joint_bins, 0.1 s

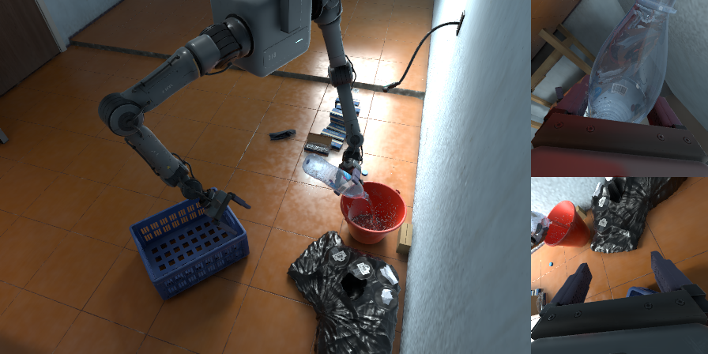R joints -42 82 -43 106 34 9 -106, 222 -401 332, 65 39 -65, 24 -92 -31, 94. L joints 9 14 -47 48 -24 60 -51, 398 -2 304, 46 -87 20, 50 44 74, 80. Torso joints 23. Base. Camera 858 -850 1398, -49 46 -74, 72 70 -5

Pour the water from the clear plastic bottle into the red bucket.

128 128 128 128 128 128 128 255 128 128 130 129 127 127 130 207 128 128 128 128
